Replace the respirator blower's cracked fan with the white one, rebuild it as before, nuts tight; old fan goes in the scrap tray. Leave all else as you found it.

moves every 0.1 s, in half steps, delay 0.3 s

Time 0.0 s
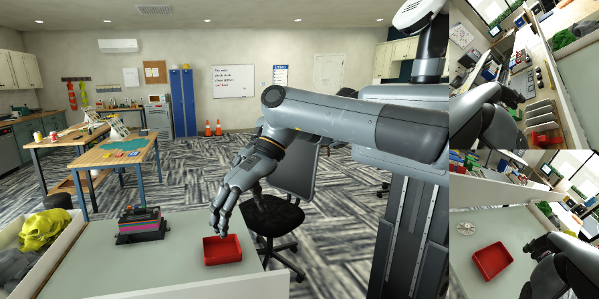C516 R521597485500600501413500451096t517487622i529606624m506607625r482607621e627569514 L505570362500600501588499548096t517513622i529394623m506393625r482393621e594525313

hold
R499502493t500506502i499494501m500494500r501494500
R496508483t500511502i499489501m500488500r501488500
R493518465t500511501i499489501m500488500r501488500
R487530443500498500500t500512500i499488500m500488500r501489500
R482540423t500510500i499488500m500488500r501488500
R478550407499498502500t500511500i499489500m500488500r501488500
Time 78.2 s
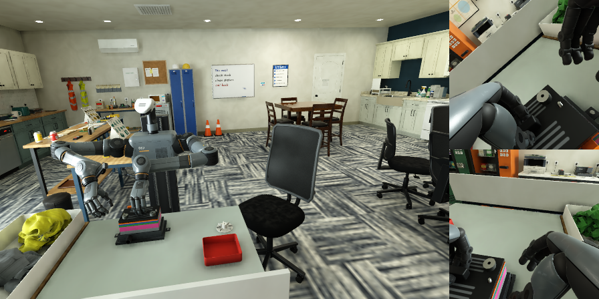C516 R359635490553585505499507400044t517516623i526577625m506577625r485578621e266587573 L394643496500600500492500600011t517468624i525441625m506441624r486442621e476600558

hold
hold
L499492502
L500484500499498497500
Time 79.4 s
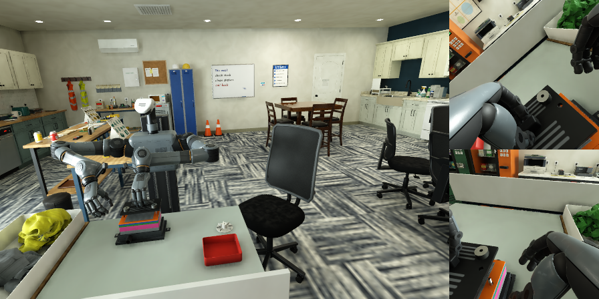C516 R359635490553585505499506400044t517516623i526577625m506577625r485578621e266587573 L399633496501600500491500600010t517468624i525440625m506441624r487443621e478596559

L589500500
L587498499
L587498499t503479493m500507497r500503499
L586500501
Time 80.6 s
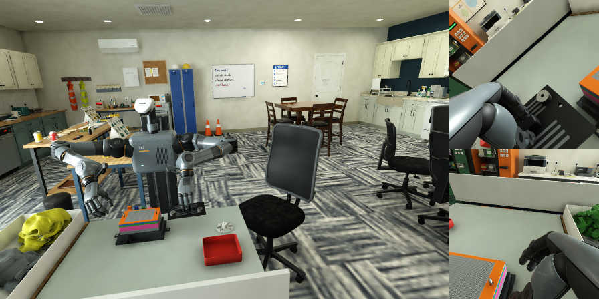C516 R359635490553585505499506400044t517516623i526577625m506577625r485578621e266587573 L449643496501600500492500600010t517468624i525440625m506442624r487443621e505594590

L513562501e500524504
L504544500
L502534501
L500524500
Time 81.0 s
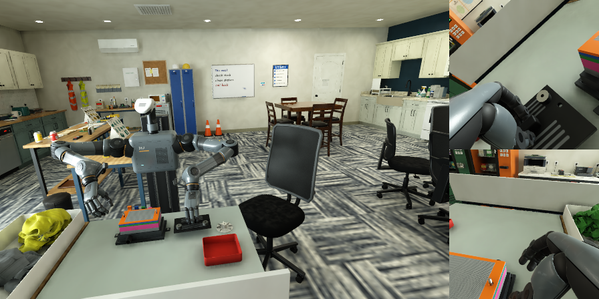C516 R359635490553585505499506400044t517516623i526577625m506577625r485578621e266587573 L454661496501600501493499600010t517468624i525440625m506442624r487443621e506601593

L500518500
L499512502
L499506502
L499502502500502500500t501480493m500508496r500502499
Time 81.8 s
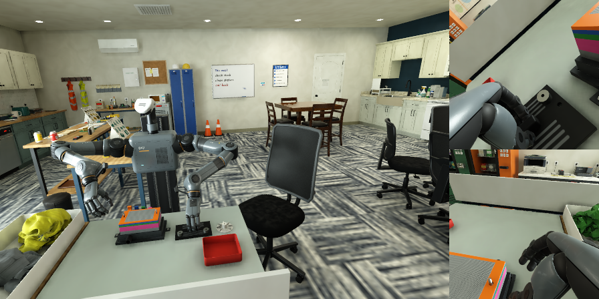C516 R359635490553585505499506400044t517516623i526577625m506577625r485578621e266587573 L454668496501600500494500600010t517468624i525440625m506442624r487443621e506604593

Lt500501500i500499500m500499500r500499500
Lt500501500i500499500m500499500
Lt500502500i500498500m500498500r500498500
Lt500502500i500498500m500498500r500497500
Lt500506500i501494500m500493500r499493500
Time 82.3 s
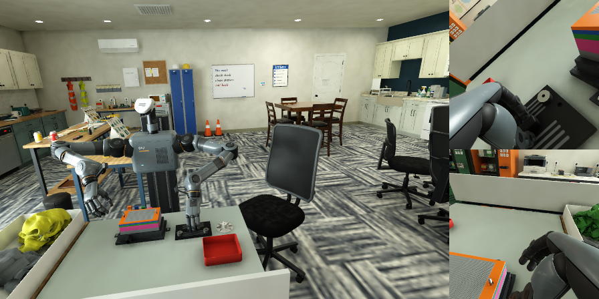C516 R359635490553585505499506400044t517516623i526577625m506577625r485578621e266587573 L454668496501600500494500600013t517470624i525439625m506441624r486442621e506604593

Lt500512500i501489500m500488500r499488500
Lt500516499i501488500m500488500r499488500
Lt500515499i501491500r499490500
Lt500510499i501494500m500496500
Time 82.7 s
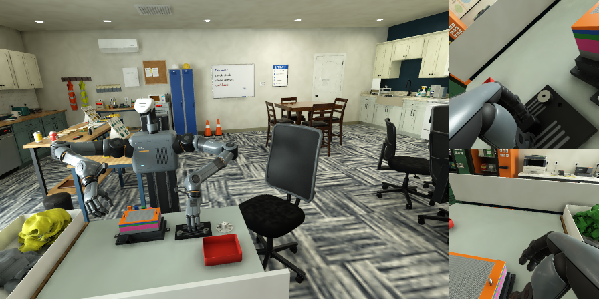C516 R359635490553585505499506400044t517516623i526577625m506577625r485578621e266587573 L454668496501600500494500600017t517471624i525437625m506438624r486439621e506604593

Lt500499500i500495500
Lt500495501
Lt500494501
L500496500
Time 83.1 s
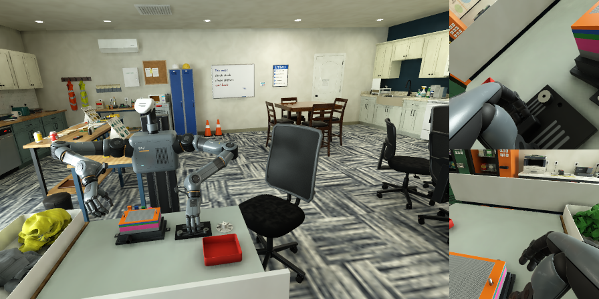C516 R359635490553585505499506400044t517516623i526577625m506577625r485578621e266587573 L454668496501600500494500600046t517488623i526425625m506426624r485425621e506604593

L500484500t500493500i500503500m500501500
L497468501t501487498i499508499m500504499
L485448505t502480496i499513498m500506499
L475434509t500503500i500499500m500499500
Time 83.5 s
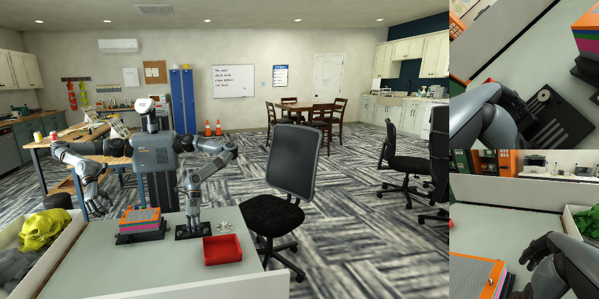C516 R359635490553585505499506400044t517516623i526577625m506577625r485578621e266587573 L454668496501600501494499600042t517483624i526423625m506425624r485425621e506604593

L475440509i500495501
L482458506t499513502
L492478503
hold
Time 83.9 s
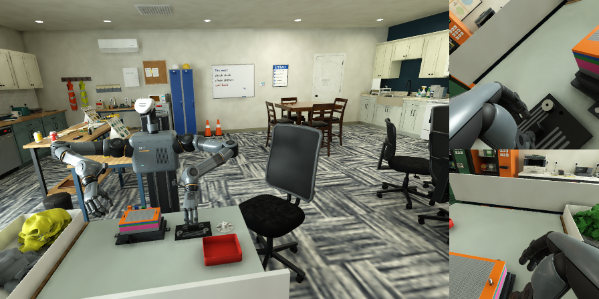C516 R359635490553585505499506400044t517516623i526577625m506577625r485578621e266587573 L452658497501600500494500600021t518468621i525432623m506429624r485425621e506600593

hold
hold
L498500499t500501500i500498500
Lt500508501i501491501m500508497r500505498
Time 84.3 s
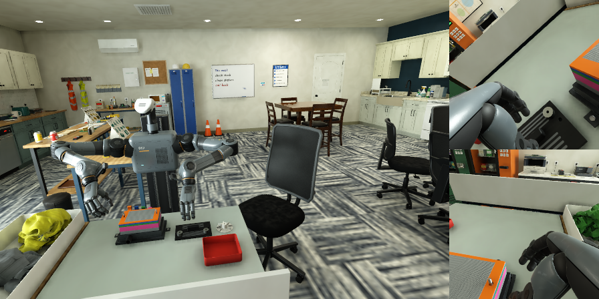C516 R359635490553585505499506400044t517516623i526577625m506577625r485578621e266587573 L449652498501600500494500600039t517481623i526425625m506426624r485425621e506598592

Lt500519501i502482501m500522481r501519487
Lt500524500i502474499m500529462r502534464
Lt500523498i502481499m500521456r502529456
Lt500516497m500508471r501515464
Li500495499
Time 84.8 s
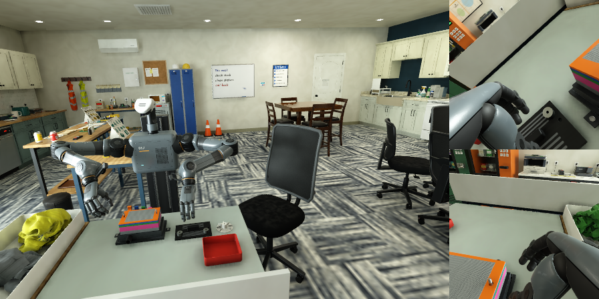C516 R359635490553585505499506400044t517516623i526577625m506577625r485578621e266587573 L449652498501600500494500600046t517488624i527416626m506435619r485432618e506598592

Lm500501496r500501493
Lm500501498r500500495
Lr500499496
Ri500501500 Lr500499497
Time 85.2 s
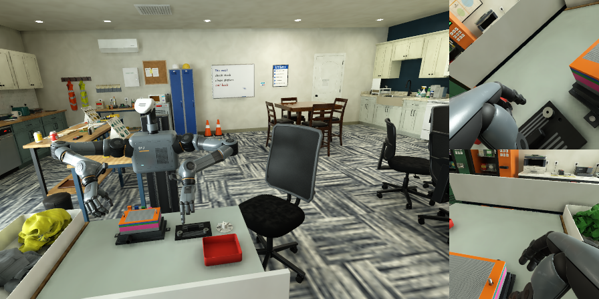C516 R359635490553585505499506400044t517516623i526577625m506577625r485578621e266587573 L449652498501600500494500600069t517511622i529397624m506455577r487461572e506598592

Rt500494501i501508502m500492497r500495498
Rt500484501i502517502m500478482r501481489
Rt500476499i502524499m500469464r503464467
Rt501477497i502520497m500475459r502470456
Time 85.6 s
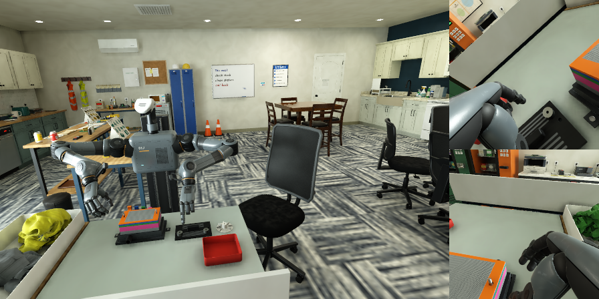C516 R359635490553585505499506400044t516516623i526577625m506577625r485578621e266587573 L449652498501600500494500600070t517513622i529396624m506456575r487460567e506598592

Rm500489469r501483459
hold
Rt500497500m500500493
Rr500500496
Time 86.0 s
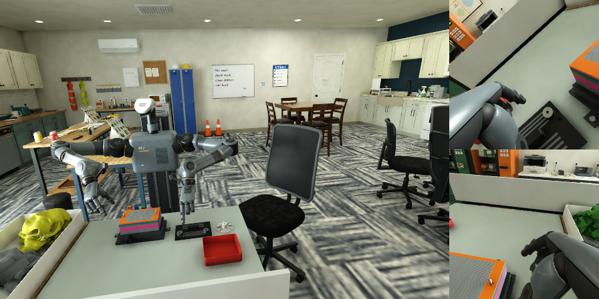C516 R359635490553585505499506400062t517494623i529601625m506546591r487544591e266587573 L449652498501600500494500600070t517513622i529396624m506456575r487460567e506598592

Rm500500499r500500498
hold
Rt500510502i499492502 L499498502499498502500t500490502i500504501
R504508502t500516502i499486502 L492496503500496511500t500485502i499509501
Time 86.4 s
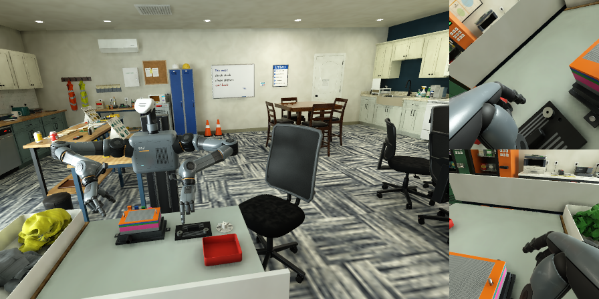C516 R359635490553585505499506400071t517487622i529605624m506544575r487540567e266587573 L449652498501600500494500600070t517513622i529396624m506456575r487460567e506598592

R508516501t500517501i499484501 L483494504499494519500t500483501i499511500
R511522500t500513500i499489500 L476492505497490527500t500487500i499509499e505496513
R513524501500498500500t499511500i499491500 L473490508499486534500t500489500i499508499
R513526501t500508500i499489500 L470488509498486536500t500491500i499511500
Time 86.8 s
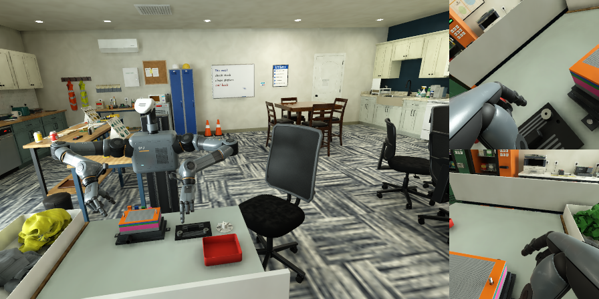C516 R360637490553585505499506400051t517501624i528592626m506544575r487540567e267588572 L447651498494600500491500600052t517499624i528405626m506456575r487460567e507598593

R513526501t500509500i499489500 L469488511498488536500t500491500i499513500
R514526502t500505500i500496500 L469490511498488536500t500491499i499506500r500500499
R513526501t500502500i500497500 L468492509500488532500t502472495i498522497m500500497r500500497
R511522500t500501500 L467496506500490526500t500499500i500503500m500499500r500499500
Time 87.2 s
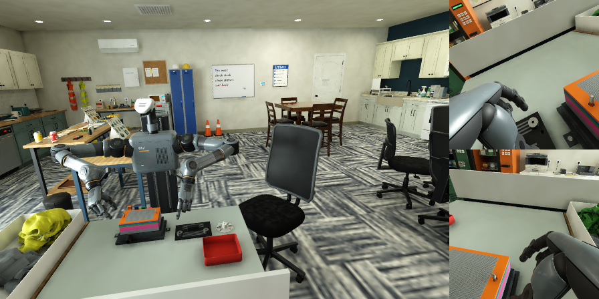C516 R362642490553585506500507400035t517511624i527581625m506544575r487540567e267591570 L441649500471596497482498598036t517488624i527416625m506456575r487460567e508598596

R508516501t500498500i500498499 L464502503498492521500t501489498i499517496m500500499r500500499
R504508502t501511499i499486498m500500498r500500499 L461506499497496512500t499513502i501492501m500500502r500500502
Rt500501500i500500499m500499500r500501500 L462510497500498504500
Ri500502500r500500501 L469510496m500500501r500500501
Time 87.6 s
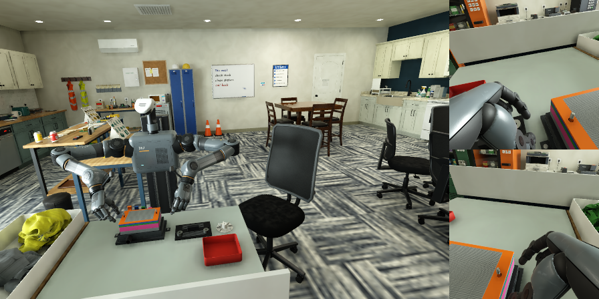C516 R365647490552585506500507400029t517515624i526577625m506544575r487540567e268595568 L433647501451587493475493597014t518473622i526430624m506456574r487460566e509600599

Rm500500501r500500501 L477508497
Ri500503501 Lt500502500
L497500501
hold
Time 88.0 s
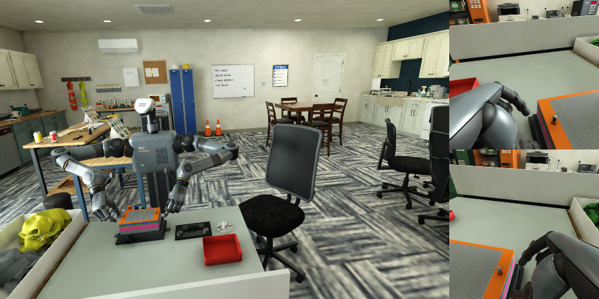C516 R365648490552585506500507400026t517517624i526575624m506543575r487540567e269596567 L425649500448585492474493596026t517483624i526424625m506456575r487460567e506606595

hold
R504506500 L494504500
R508510501 L487510499497498501500
R513514501 L485512500
R514514502499502497500 L483512499e494508489
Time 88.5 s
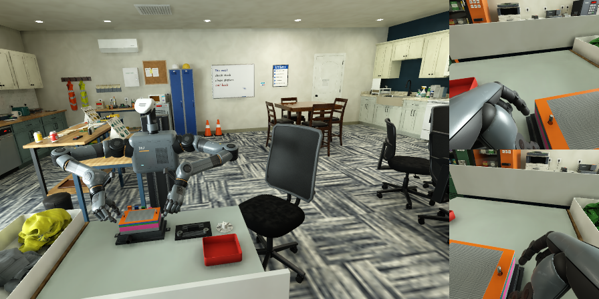C516 R365648490552585506500507400027t517516624i526577625m506544575r487540567e269596567 L424649501448585492474493596027t517484623i526424625m506456575r487460567e506607594

R512510503 L483508499
R512506503 L486502498
R513502501 L487502499
R518500503500500500500t501500500 L483502499
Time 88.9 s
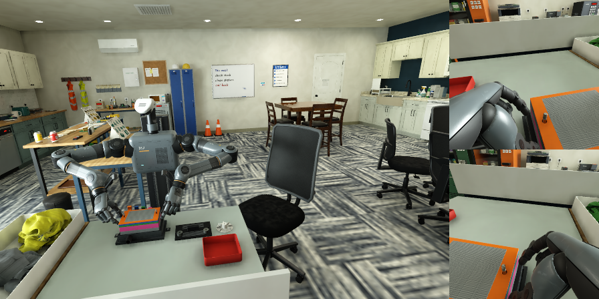C516 R368650490553585505499506400027t517516624i526577625m506544575r487540567e270599566 L421652500448585491473494596027t517484623i526424625m506456575r487460567e505609593

R522500505 L477502499
R526500506 L473502497499502502500t502500500
Rt503501501i500501500 L472502499
Rt504500501 Lt503500501i500499501
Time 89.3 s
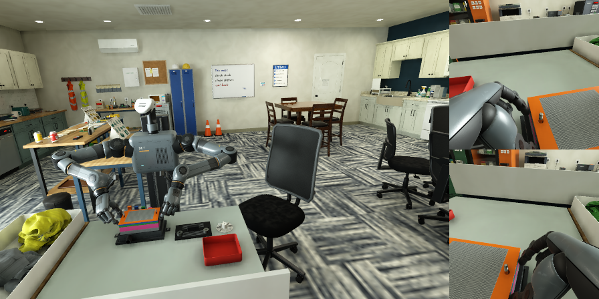C516 R369651490552585504498506400027t515516623i526576625m506544575r487540567e270600565 L420652500449585490472494596027t515484623i526424625m506456575r487460567e504610591

R525496508t505500501 L475498503t504500501
R524492510t506500500 L475492503
R524488510t506499500 L475488503t505501501
R524486510t507499500 L475486503
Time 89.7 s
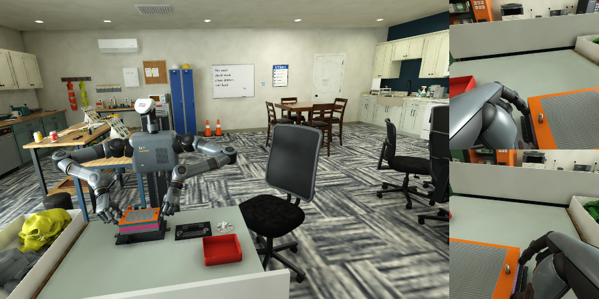C516 R369651490551586503496506400027t514517624i526576625m506544575r487540567e271601565 L420652500449586489470494595027t514484623i526424625m506456575r487460567e504610590

R524488510 L474490505t506502500
Rt508498500i500499500 Lt507502500
Lt507503500
Rt508498501
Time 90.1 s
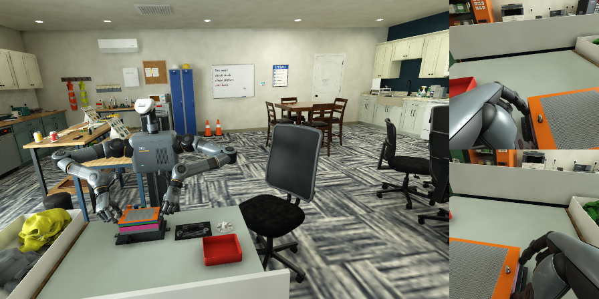C516 R369649490551586503496506400027t514517623i526577625m506544575r487540567e270600565 L420650500450586489469494595026t514483624i526423625m506456575r487460567e504610590

Rt509498501i500498500 Lt508503501i500501500
R524496510 L474496505
R526494511498494495500 L474494505498506504500t509504501i500502500
R525488513t510498501 L475488507
R525484513498494495500t510497501 L475482509497506503500t510504500
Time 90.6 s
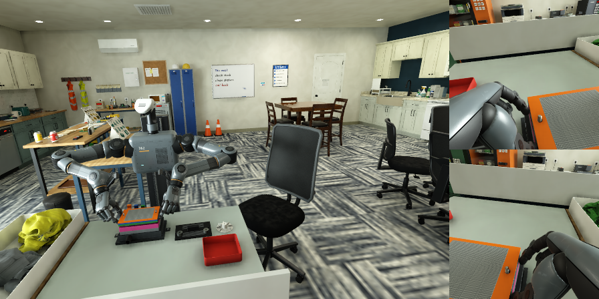C516 R369649490551586504496506400027t515517623i526577625m506544575r487540567e270599565 L420650500450586489470494595026t515482623i526423625m506456575r487460567e504610590

R525476513 L474476506t510504500
R523470512t511497501i500498501 L474470506t510505500
R524466510 L474466506t511505501i500502500
R526466511 L474464505
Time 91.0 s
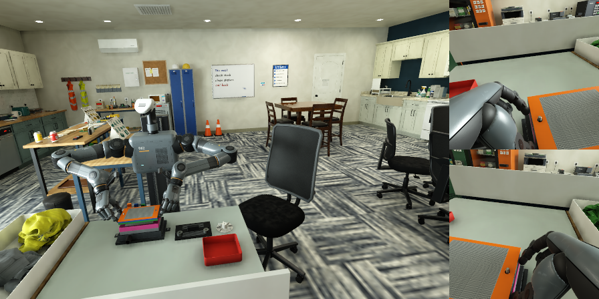C516 R369647491551586503497505400027t515517624i526577625m506544575r487540567e270599565 L420648500451586488470496595026t515482623i526423625m506456575r487460567e504609591

R526466511t511497500 L474466505
R526468511 L474468505500504506500i500502500
R526472506t512498500 L474476500t512503500i500502500
R525478502i500499499 L476482496
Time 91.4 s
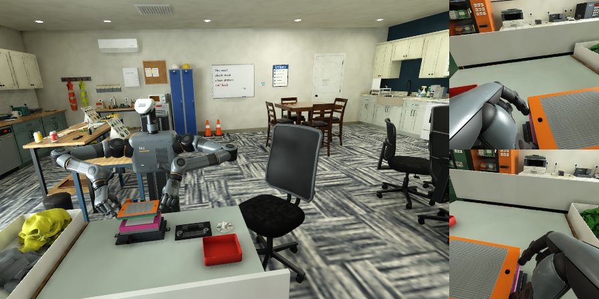C516 R369641491551586503498505400027t516516624i526576626m506544575r487540567e270596566 L420641500451586488470496595028t515484624i526423625m506456575r487460567e505606590

R528486496e509502484 L477488488
R529492488i500500499e513506479 L477492482
R531496478t512499501e518512473 L479496472
R530496469t513499501 L478498463t513501500
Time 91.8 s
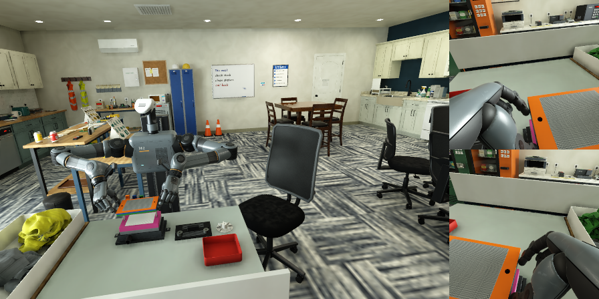C516 R369636490552586503498505400028t516515623i526576625m506544575r487540567e270594566 L420637499450586488470496595029t516485623i526424625m506456575r487460567e505604590

R531496461 L480498455t513501501
R534496454 L480498449t512500501e476502460
R535500447i500499501 L483498441498504504500
R536500444 L483500437
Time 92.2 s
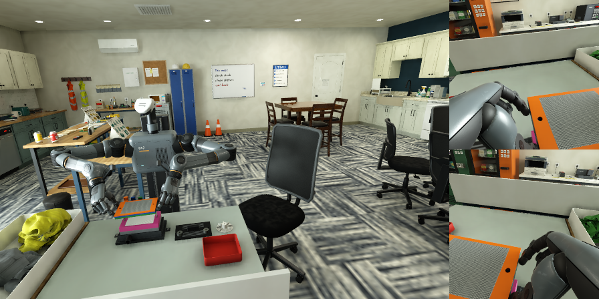C516 R370635482552586503498505400028t517516624i526577624m506544575r487540567e273594562 L421636492450586488470496595029t517485623i526424625m506456575r487460567e503604586

R537506442t512498500 L483504432
R535510441i500498500 L481510431
R536518444 L480520433t509500500
R537526446t511497500e550518462 L480528438
